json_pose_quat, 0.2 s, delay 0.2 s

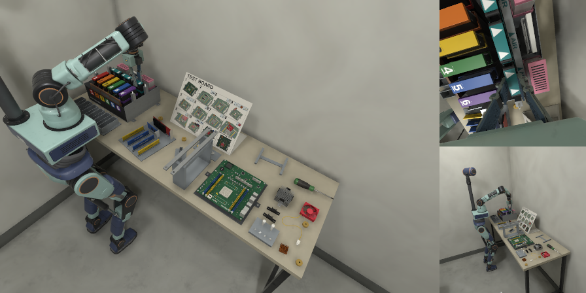R 527 125 157, 2 0 -100, 100 0 2, 24. Base. Camera -302 -895 1009, 61 31 -73, 55 -83 11
{"arm": {"position": [0.527, 0.125, 0.157], "rotation": [0.006, 0.708, 0.706, 0.005], "gripper": 0.024}, "base": [0.000, 0.000, 0.000]}

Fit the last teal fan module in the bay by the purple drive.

{"arm": {"position": [0.527, 0.125, 0.137], "rotation": [0.006, 0.708, 0.706, 0.006], "gripper": 0.014}}
